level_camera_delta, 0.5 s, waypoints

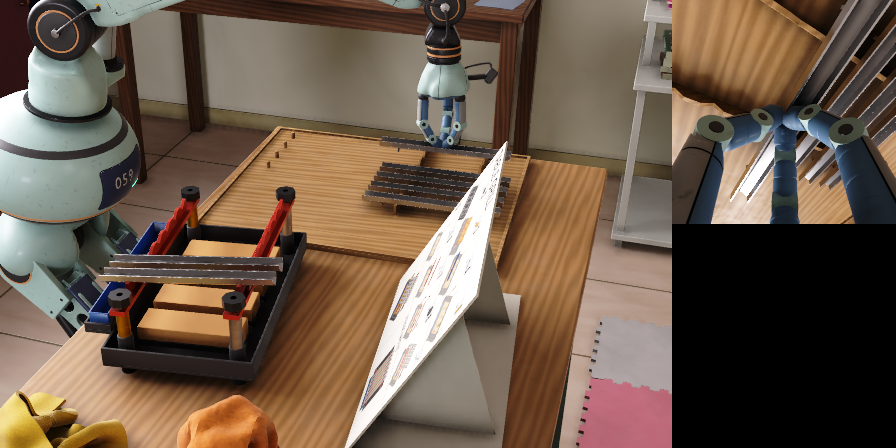R 191 723 1615, 3 99 -10, -29 -9 -95, 0, tips 0 -9 146, 5 4 146, -5 4 145. Base. Camera 1585, 0 48 87, 100 1 0

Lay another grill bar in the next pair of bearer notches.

R382442359497496498516t500519489i477486482m521486483 B500500500
